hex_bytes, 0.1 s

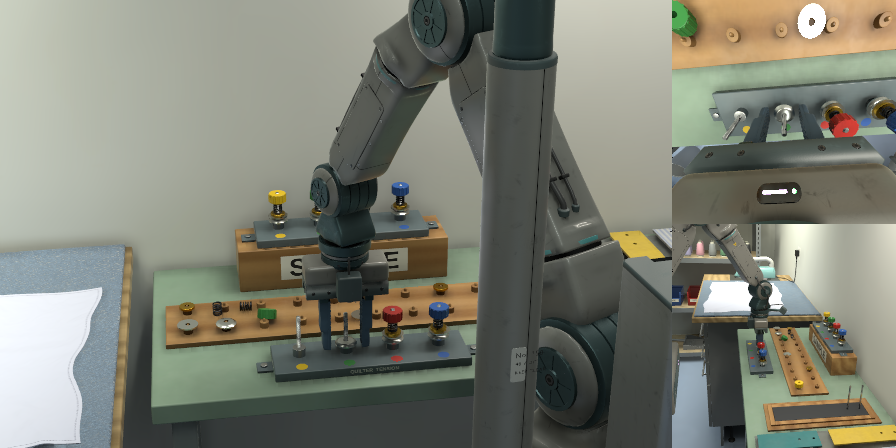R 2 757 1351, 0 100 0, 99 0 15, 42. Base. Camera 791, -1 40 92, 100 2 0

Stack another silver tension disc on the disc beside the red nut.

8438087DC80080075E9EC800800800
